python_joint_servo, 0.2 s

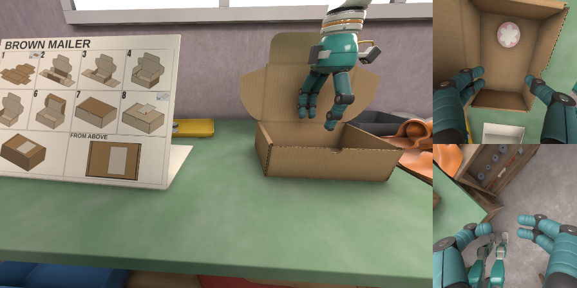R joints 99 74 -78 108 -90 74 -31, 515 -227 999, 26 7 -96, -3 -100 -8, 36, tips 0 -27 130, 12 26 131, -12 26 131. L joints 116 48 -107 76 -64 71 -91, 566 158 959, 1 0 -100, -70 -71 -1, 67, tips 0 43 145, 12 -41 147, -12 -42 147. Torso joints 465. Base. Head 46 24. Camera 172 66 1048, 64 65 -41, 72 -70 0
right.servo_j([1.722, 1.298, -1.356, 1.888, -1.565, 1.294, -0.534])
right.gripper.move(0.036)
right.move_thumb(0.000, -0.027, 0.130)
right.move_index(0.012, 0.026, 0.131)
right.move_middle(-0.012, 0.026, 0.131)
left.servo_j([2.022, 0.843, -1.875, 1.328, -1.121, 1.234, -1.588])
left.gripper.move(0.067)
left.move_thumb(0.000, 0.043, 0.145)
left.move_index(0.012, -0.041, 0.147)
left.move_middle(-0.012, -0.042, 0.147)
torso.move(0.465)
base.move(0.000, 0.000, 0.000)
head.move(0.799, 0.422)

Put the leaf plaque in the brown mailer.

right.servo_j([1.723, 1.298, -1.356, 1.889, -1.566, 1.295, -0.533])
left.servo_j([2.058, 1.044, -1.918, 1.575, -1.158, 1.200, -1.409])
left.move_index(0.012, -0.042, 0.147)
